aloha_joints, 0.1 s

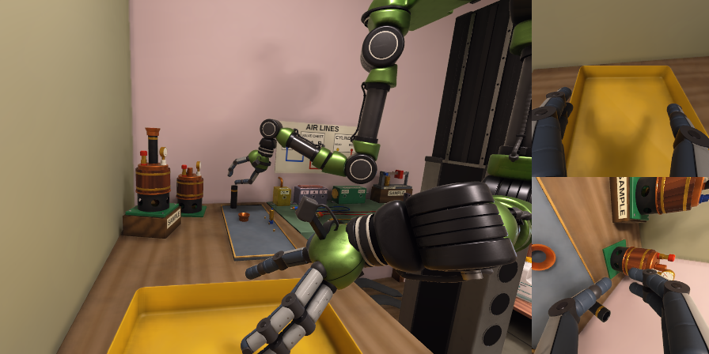R joints 31 -3 119 -1 -103 -15, 498 -448 173, 74 -27 -62, 61 -12 78, 23, tips 0 -21 146, 12 19 147, -12 19 147. L joints 24 -6 106 61 -85 38, 565 268 149, 81 -12 -58, -16 -99 -3, 126, tips 0 75 145, 12 -74 147, -12 -74 147. Torso joints 738. Base. Camera 640 551 361, -25 -95 -18, -97 25 6
[0.427, -0.097, 1.856, 1.067, -1.489, 0.658, 1.00, 0.000, 0.075, 0.145, 0.012, -0.074, 0.147, -0.012, -0.074, 0.147, 0.541, -0.054, 2.070, -0.017, -1.799, -0.263, 0.18, 0.000, -0.021, 0.146, 0.012, 0.019, 0.147, -0.012, 0.019, 0.147, 0.738, 0.000, 0.000, 0.000]

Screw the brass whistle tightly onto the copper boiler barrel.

[0.427, -0.097, 1.856, 1.067, -1.489, 0.658, 1.00, 0.000, 0.075, 0.145, 0.012, -0.074, 0.147, -0.012, -0.074, 0.147, 0.544, -0.086, 2.093, -0.092, -1.782, -0.477, 0.18, 0.000, -0.020, 0.146, 0.012, 0.019, 0.147, -0.012, 0.019, 0.147, 0.738, 0.000, 0.000, 0.000]
